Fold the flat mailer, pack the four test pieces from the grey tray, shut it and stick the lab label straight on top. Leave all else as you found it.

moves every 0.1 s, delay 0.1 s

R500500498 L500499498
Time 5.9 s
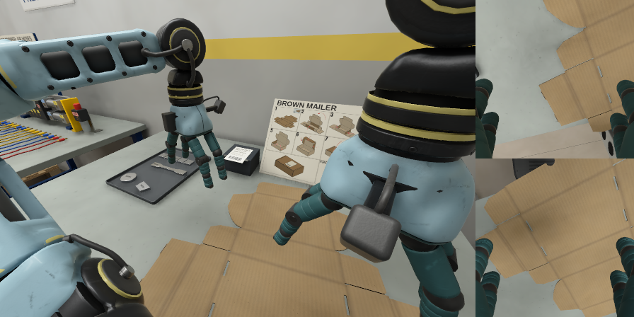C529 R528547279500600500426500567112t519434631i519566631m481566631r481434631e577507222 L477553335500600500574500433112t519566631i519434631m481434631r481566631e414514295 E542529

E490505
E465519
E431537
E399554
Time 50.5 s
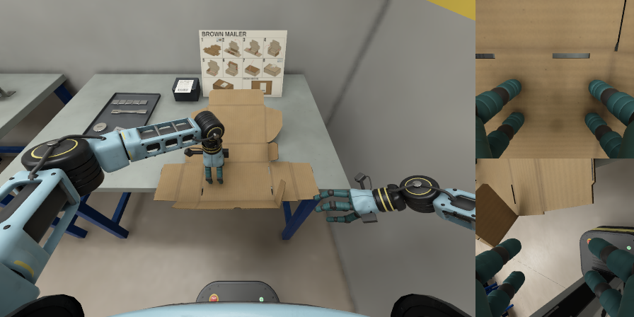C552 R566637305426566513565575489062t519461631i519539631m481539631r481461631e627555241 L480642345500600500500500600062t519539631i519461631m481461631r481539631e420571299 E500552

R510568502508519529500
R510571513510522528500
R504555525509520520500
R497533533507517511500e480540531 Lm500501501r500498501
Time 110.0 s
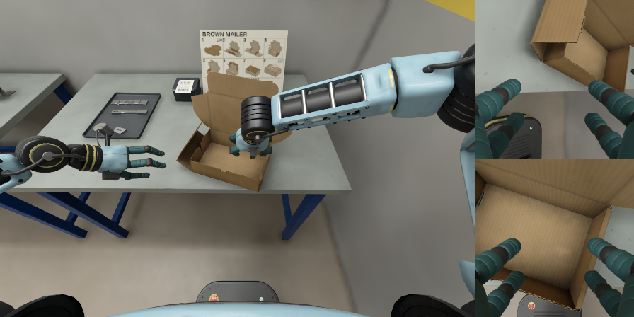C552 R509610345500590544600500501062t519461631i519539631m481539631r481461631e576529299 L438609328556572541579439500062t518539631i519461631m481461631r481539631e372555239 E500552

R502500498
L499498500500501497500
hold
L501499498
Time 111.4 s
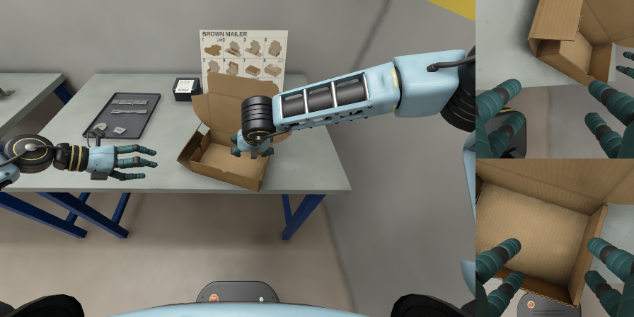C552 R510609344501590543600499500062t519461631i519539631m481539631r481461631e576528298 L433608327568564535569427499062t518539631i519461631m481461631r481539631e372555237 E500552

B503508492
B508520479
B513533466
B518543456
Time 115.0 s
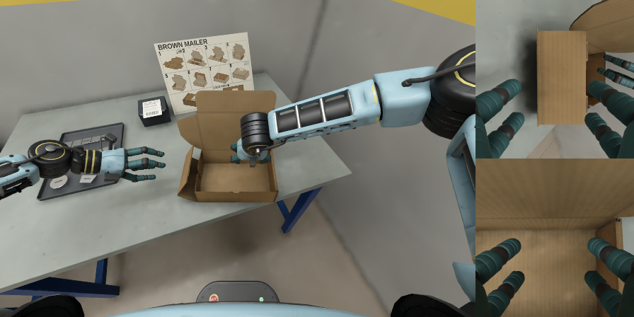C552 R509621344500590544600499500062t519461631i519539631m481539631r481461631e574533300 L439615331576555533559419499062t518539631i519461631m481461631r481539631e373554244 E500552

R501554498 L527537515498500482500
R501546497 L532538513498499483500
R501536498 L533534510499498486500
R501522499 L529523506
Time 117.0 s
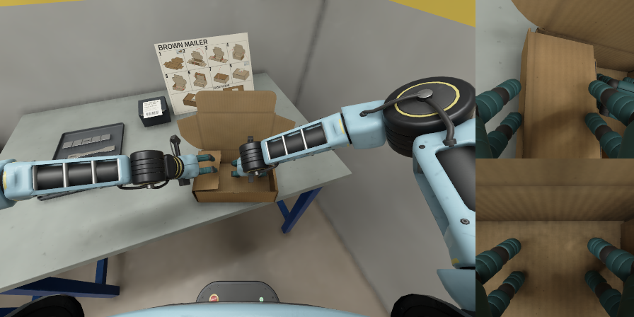C552 R509640345500590544600500501062t519461631i519539631m481539631r481461631e569546304 L471624337535577554591459500062t518539631i519461631m481459631r481539631e386560276 E500552

Rm500500501 L504516507509496516500
R501507498 L499522505505498518500
L495524502503499520500
L494518501501499517500r500499500
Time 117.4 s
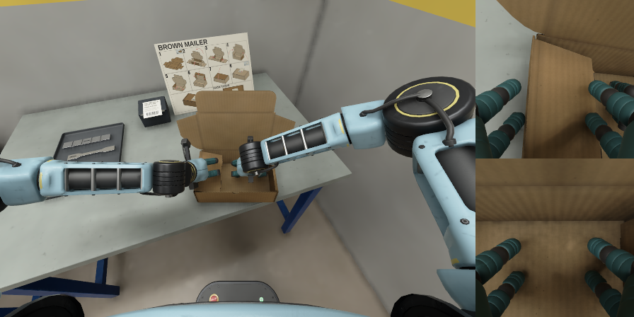C552 R509640345500590544600500501062t519461631i519539631m481539631r481461631e569546304 L472628339518575564597476501062t518539631i519461631m481462631r481540631e393563283 E500552

L495511500m500499500
Lm500498500
L499503500
hold
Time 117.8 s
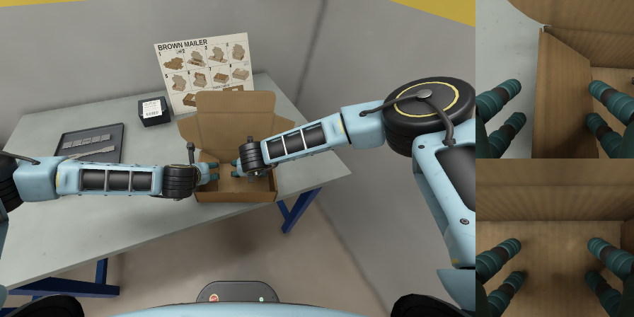C552 R509640345500590544600500501062t519461631i519539631m481539631r481461631e569546304 L470632339507576564600490501062t518539631i519461631m481462631r481540631e396565286 E500552

L500501500500500501500r500498501
Rm500500501 Lt501496500i500503500m500504500r500499501
Rm500500501 L500502502500500502500t501495500i500505500m500505500
Rm500499500 L499502505t500495500m500505500
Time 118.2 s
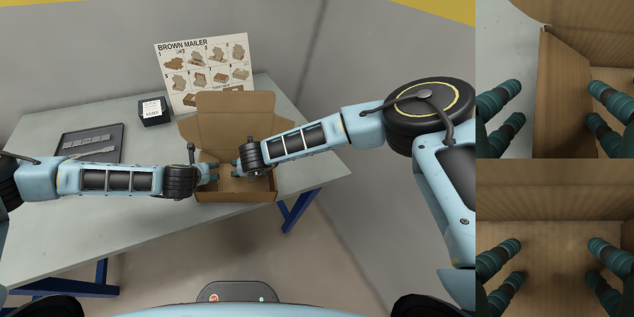C552 R509640345500590544600500501062t519461631i519539631m481539631r481461631e569546304 L470633339506576564600491501059t518537631i519462631m481463631r481540631e397565286 E500552

Rm500500499 L498503507501500503500t500495500i500505500m500505500r500500499
Rm500500499 L497503509501500503500t500495500i500505500m500505500r500500499
Rm500500501 L496503509501500503500t500495500i500505500m500505500r500500499
Rm500500501 L496503509501500503500t500495500i500505500m500505500r500499500
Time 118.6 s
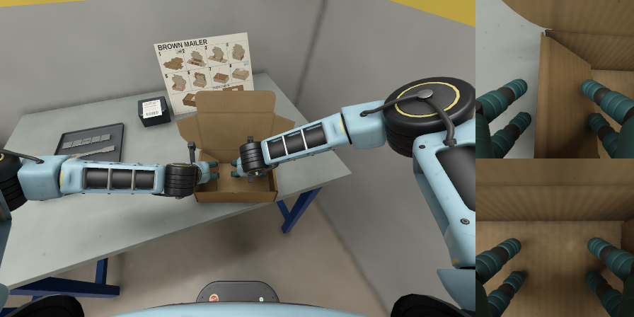C552 R509640345499590544600501501062t519461631i519539631m481539630r481461631e569546304 L469633341504576565600493501048t519531631i519467631m481469631r481543630e397565287 E500552

L496503509501500503500t500495500i500505500m500505500
L497503509501500503500t500495500i500505500m500505500r500498501
L497503509501500503500t500495500i500506500m500505500
L497503509501500503500t500495500i500506500m500505500r500498501
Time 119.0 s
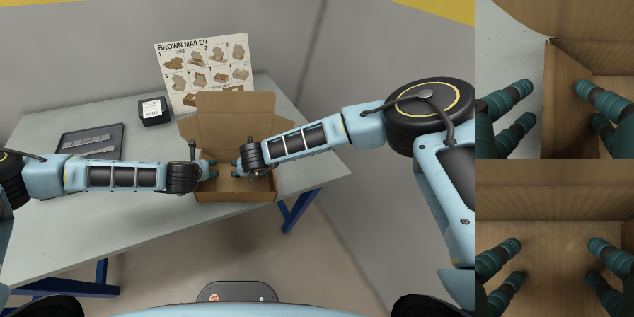C552 R509640345499590544600500501062t519461631i519539631m481539631r481461631e569546304 L468634344503576565600496501038t519526631i519472631m481473631r481545630e398565288 E500552

Rm500500501 L496503509501500503500t500500499i500506500m500505500r500499501
L496504509501500503500t500501500i500506500m500505500r500499500
L497503508i500506500m500505500
L498502505i500506500m500505500r500499500
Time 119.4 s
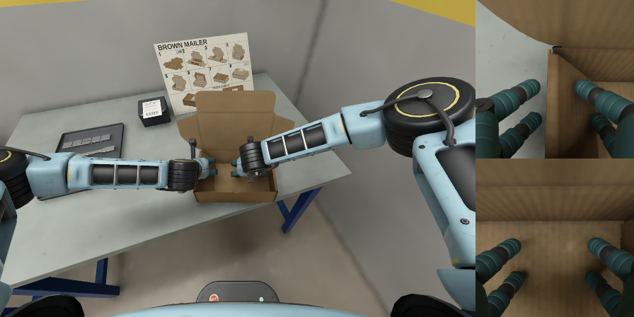C552 R509640345499590544600500501062t519461631i519539631m481539631r481461631e569546304 L467635347500575566600499500030t519526631i519480631m481480631r481545631e399565288 E500552

Li500506500m500505500r500500501
Lt500499500i500506500m500505500
Li500506500m500505500
Li500506500m500505500r500501500
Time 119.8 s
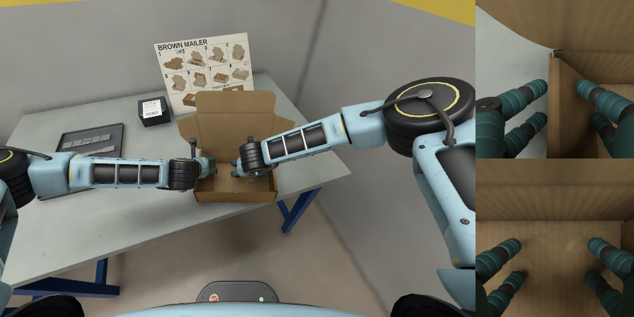C552 R509640345499590544600500501062t519461631i519539631m481539631r481461631e569546304 L467635347500575566600500500025t519527631i519486631m481485631r481546632e399565289 E500552

Li500506499m500505500
Rm500500501 Li500501499m500505500r500501499
Lt500495499i500506497m500504498r500495500
Lt500484496i500520490m500518491r500477499
Lt500475491i500533480m500530481r500461494
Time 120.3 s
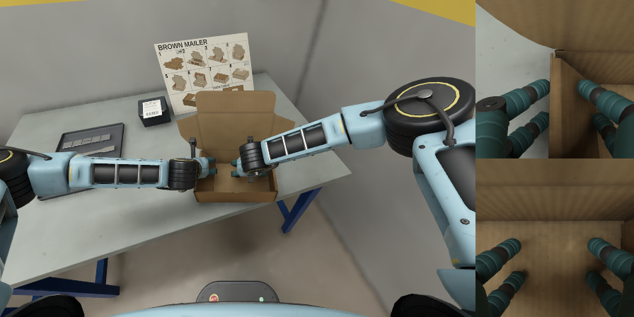C552 R509640345499590544600500501062t519461631i519539631m481539631r481461631e569546304 L466635347500575566600500500023t519528631i519489631m481489631r481547631e399565289 E500552

Lt500473488i500535475m500534476r500460490
Rm500499501 Lt500478490i500532477m500530478r500472491
Lr500474492
Lt500480492i500530479m500528480r500476493
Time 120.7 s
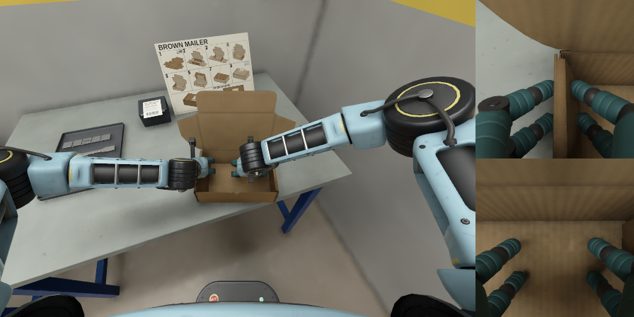C552 R509640345500590544600500501062t519461631i519539631m481540631r481462631e570546304 L466636348499575566600500501010t519521629i519494629m481494629r481529631e400565288 E500552

Rm500498501r500498500 L503501499502500500500t500485494i500524485m500522486r500484496
L503502498504500500500t500488496i500520488m500518489r500490498
L502504498506500500500t500490497i500517491m500515492r500493499
Rm500498501 L503506497507500500500t500491497i500515492m500513493r500495499e504503502
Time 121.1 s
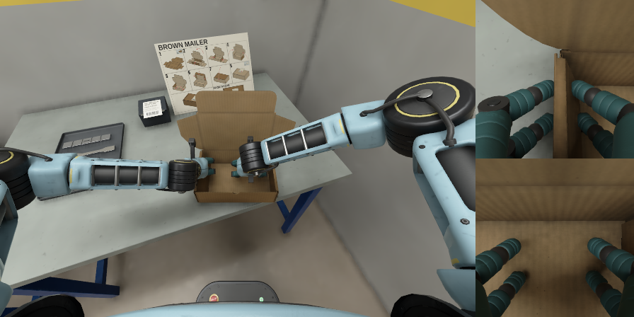C552 R509640345500590544600500501062t519461631i519539631m481540631r481462631e570546304 L466636348499573568600500501011t519521630i519494629m481494629r481530631e400566288 E500552

L509508495507501499500t500492497i500514493m500511494r500496499e514484514
Rm500498501r500498501 L507509495507501500500t500492498i500513494m500510495r500497500e528461526
L507512494507501499500t500493498i500512494m500509496r500498500e547443535
L502511496507500501500i500513493m500511495e563434535
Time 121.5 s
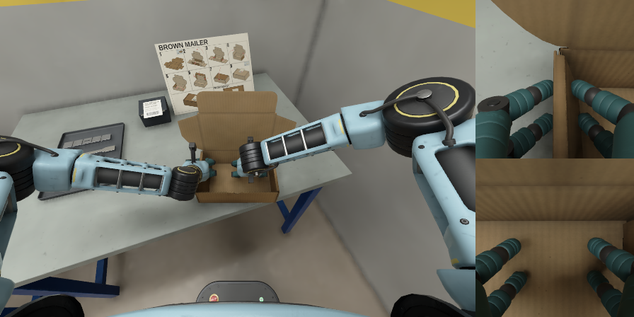C552 R510640345500590544600499501062t519461631i519539631m481542632r481464631e570546304 L467636347500567574600499500012t519521630i519493630m481493629r481531631e403562292 E500552

Rm500495500r500495501 L498510499505500501500m500511495e555449525
Rm500494500r500494501 L497509499t499495499i500514493e541471515
Rm500494500 Le521493507
Rr500495501 L498509499i500513494m500510496r500498500
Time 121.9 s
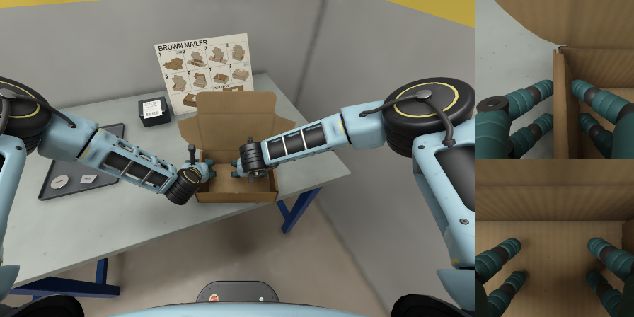C552 R509641345499590544600500502062t519461631i519539631m481540631r481461631e569547305 L466637348500565576600499500012t519521630i519493630m481493629r481532631e416543300 E500552

Lr500498500
Li500512494
Lr500498500
Rm500496501
Lt500493498i500513493m500511495r500496500
L499510499t500485495i500524486m500521488r500482497
Rr500496500 Lt500478491i500532477m500529480r500470492
Lt500478490i500532476m500529479r500470491
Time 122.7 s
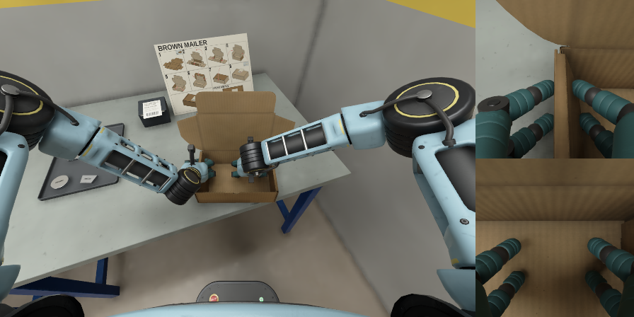C552 R509641345499590544600500502062t519461631i519539631m481539631r481461631e569547305 L466637348500565576600500501012t519522630i519494630m481494629r481532631e418542300 E500552

L499511499
hold
Rm500495500 L499512499504500501500t499479491
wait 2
Le508511504
hold
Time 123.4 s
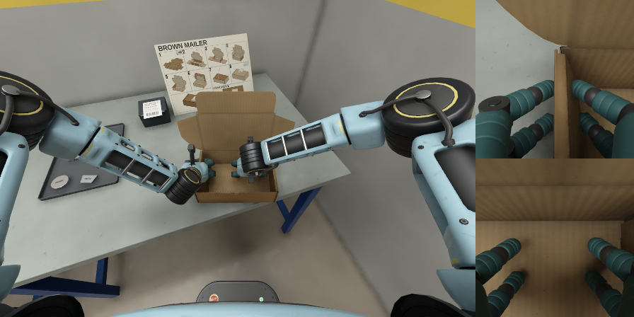C552 R509641345500590544600500502062t519461631i519539631m481539631r481461631e569547305 L466637348500566575600499501010t519521629i519494630m481495628r481531631e418542301 E500552

hold
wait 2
Lt499481492i500529479m500527482r500475493
Lt499484494i500526483m500523485r500480495
L499513499t500486496i500523486m500520488r500484497
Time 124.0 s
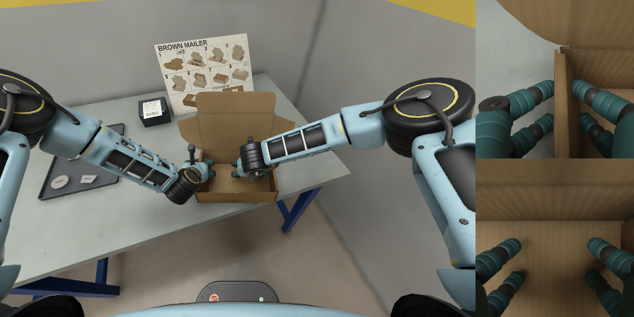C552 R509641345499590544600500502062t519461631i519539631m481539631r481461631e569547305 L466637348500566575600499501011t519522630i519494630m481494628r481532631e419541301 E500552

Lt500487496i500521487m500518489r500486497
Lt500488497i500519489m500517491r500488498
Lt499489497i500518490m500515492r500489499
Rr500497501 Li500517490r500490499
Lt499490497i500517491m500514493r500491499
Li500516491
Lm500513493r500492499
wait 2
L499510500501500501500t500484494i500524484m500522486r500481495
L500508500498500501500t500478491i500531477m500528480r500471491e496508500
L500505500496500501500m500529479r500471491e495505499
L501502500494500501500i500531477e493503498
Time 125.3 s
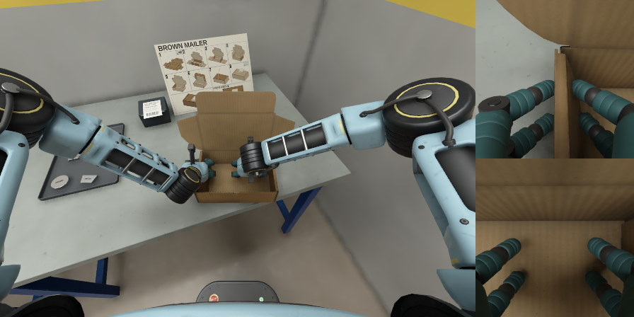C552 R509641345499590544600500502062t519461631i519539631m481539631r481461631e569547305 L466637348500566575600499501011t519522629i519494629m481495628r481531631e419541301 E500552

L501499501492500501500
L502497501491500500500e494497497
L502497501
Rr500496500 L502497500
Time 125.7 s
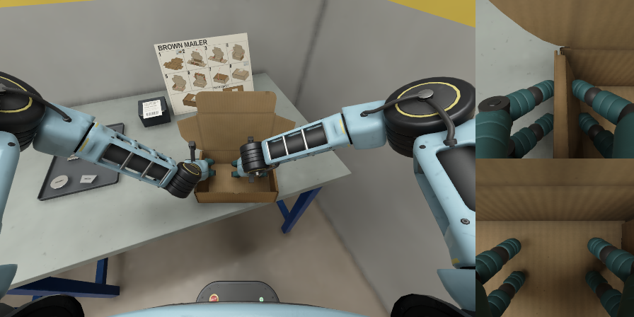C552 R509640345499590544600500502062t519461631i519539631m481540631r481461631e569546304 L466636347499572570600500501010t519521629i519495629m481495629r481531631e416540299 E500552

hold
hold
Rm500494501 Lm500530478
hold
Rr500495501
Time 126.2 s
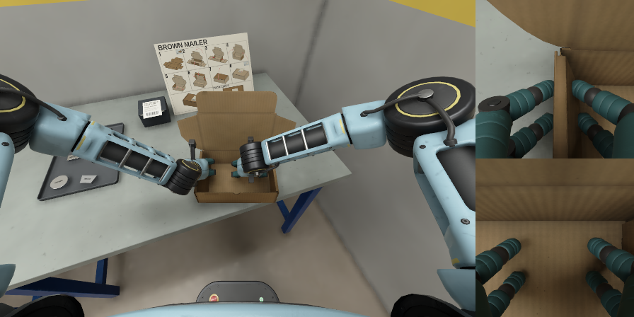C552 R509641345500590544600500501062t519461631i519539631m481540631r481462631e569546304 L466636347499573568600500501010t519521629i519495629m481494629r481530631e415540298 E500552

hold
Rm500493501
hold
Rm500493500
Lm500530477
hold
L501498500498500498500e495501498
L501497499498500496500e487504495
Rm500493500r500495501 L500497499498500494500
L500496499499500493500e478509491
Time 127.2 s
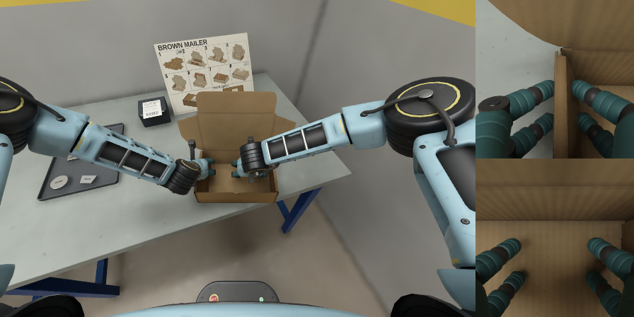C552 R509641345499590544600500501062t519461631i519539631m481539631r481461631e569546304 L466636347500574568600498501010t519521629i519495629m481494629r481530631e414541298 E500552

L500496499499500492500m500531476r500474492e480510491
Rr500495501 L500496500499500492500e478508490
Rm500493500 Le486506493
L500497500i500529479r500476492
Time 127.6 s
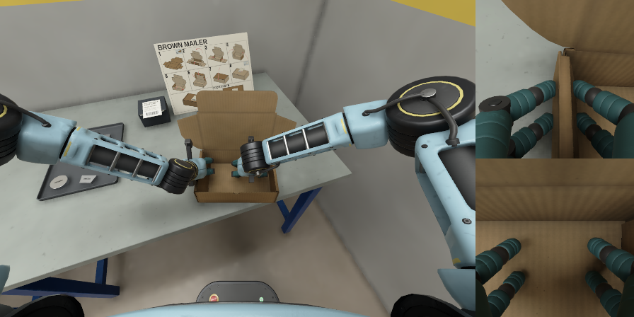C552 R509640345499590543600501501062t519461631i519539631m481539631r481461631e570546303 L466635347506573568600491501010t519522629i519496629m481494629r481528631e408544295 E500552

Rr500494501
hold
hold
L500497499499499496500t500477491i500528480m500532475
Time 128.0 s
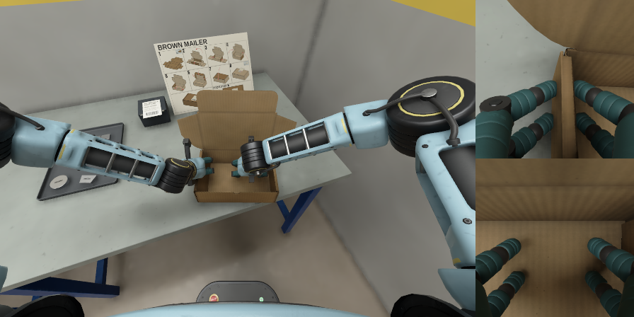C552 R509640345498590543600501501062t519461631i519539631m481539631r481461631e570546304 L466635347508573567599489500010t519522629i519496629m481494629r481528631e406545294 E500552

L499496499499499493500e486505492
L499496500499499491500e483508490
L499495500499498490500e481512488
L499495500499498490500i500526482r499477493e482510488
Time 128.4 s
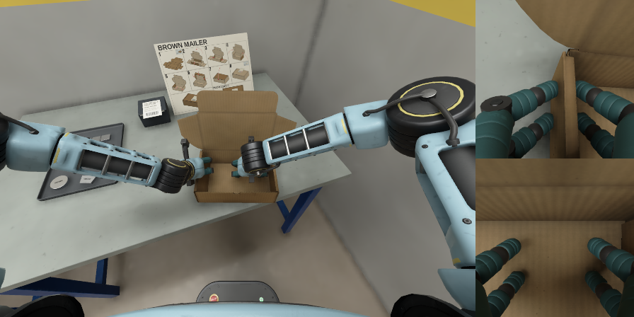C552 R509640345498590543600501501062t519461631i519539631m481539631r481461631e570546303 L466635347512573567599484500010t518523630i519497628m481494629r481527631e403547293 E500552

R500508499 L499495500499498491500e483510488
L499495500499498493500i499524483r499479493
hold
Lt501475489i499522484m499533474r499483494
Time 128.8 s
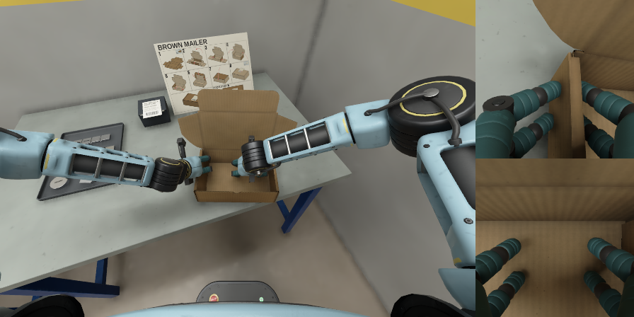C552 R509640345498590544600502501062t519461631i519539631m481537631r481461631e571546303 L465634347516573567597477501008t518524630i519500628m481493629r481523631e398549290 E500552

Rm500495501 Li499521485m499533474r499485495
Rm500496501
hold
Lt501476490i499521485m499533473r499487495
